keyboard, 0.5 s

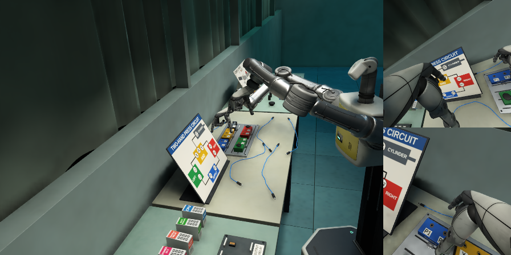R 110 783 1737, -9 95 -30, -97 -2 24, 67, tips 9 -7 134, 17 107 135, 7 47 80, -11 43 72. L 190 590 1503, 0 100 0, 100 0 2, 73, tips 9 10 133, 17 -111 135, 7 -47 80, -11 -44 71. Base. Camera 899, -3 40 92, 100 8 0

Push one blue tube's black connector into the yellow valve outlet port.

R> a62 f27 s39 j1 x29 thumb 3 16 -6 index 0 -17 -11 L> a1 x1
